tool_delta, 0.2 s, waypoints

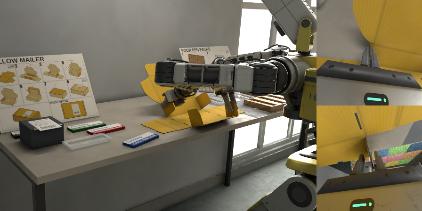R 351 420 1555, 32 88 -36, 76 0 66, 29. L 42 416 1560, -51 62 60, 76 0 65, 2. Base. Camera 474, 1 26 97, 100 -4 0

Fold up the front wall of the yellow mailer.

R459499520500517500500 L500500501500501500498 B500500500
